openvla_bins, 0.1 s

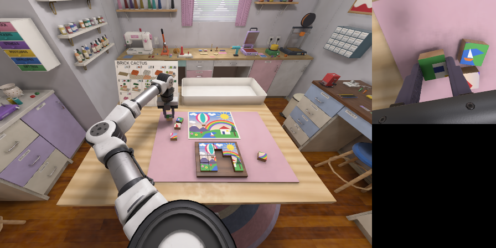R -100 -49 781, 0 71 71, 100 -1 1, 35. Base. Camera 575, 0 -71 -71

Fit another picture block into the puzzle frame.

140 133 116 128 117 117 70 128 128 128
